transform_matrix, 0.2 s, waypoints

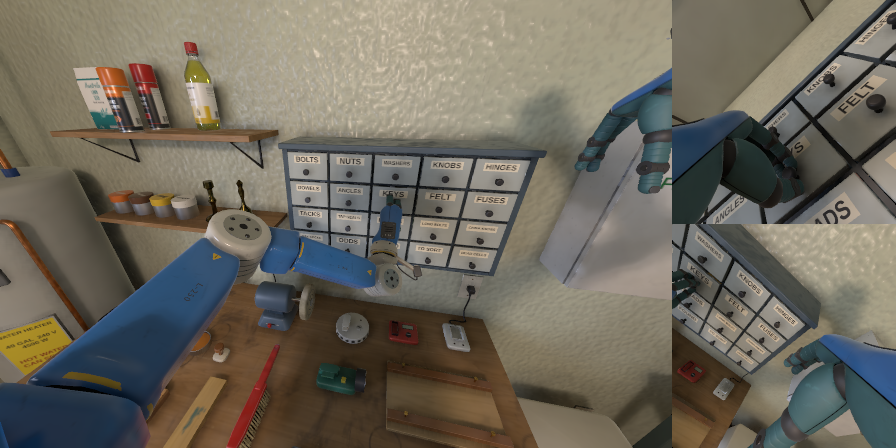R 562 -254 190, 0 0 -100, 100 0 0, 96, tips 15 -12 123, 21 106 124, 4 106 125. L 766 46 22, 100 8 0, 0 0 -100, 12, tips 15 -30 125, 21 -58 126, 4 -56 126. Camera 143 24 271, 86 26 -45, 29 -96 0
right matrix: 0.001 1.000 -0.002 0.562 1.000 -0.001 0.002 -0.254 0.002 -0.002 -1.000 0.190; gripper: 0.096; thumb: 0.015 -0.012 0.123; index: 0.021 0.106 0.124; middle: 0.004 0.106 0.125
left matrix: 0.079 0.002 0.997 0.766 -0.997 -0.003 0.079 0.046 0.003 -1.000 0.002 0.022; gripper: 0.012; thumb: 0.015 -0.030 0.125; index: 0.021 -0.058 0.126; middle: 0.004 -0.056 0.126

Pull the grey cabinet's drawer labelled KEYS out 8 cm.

right matrix: 0.001 1.000 -0.001 0.562 1.000 -0.001 0.001 -0.254 0.001 -0.001 -1.000 0.190
left matrix: 0.079 0.002 0.997 0.755 -0.997 -0.003 0.079 0.045 0.003 -1.000 0.002 0.021; gripper: 0.000; thumb: 0.016 -0.045 0.121; index: 0.020 -0.047 0.123; middle: 0.004 -0.054 0.124
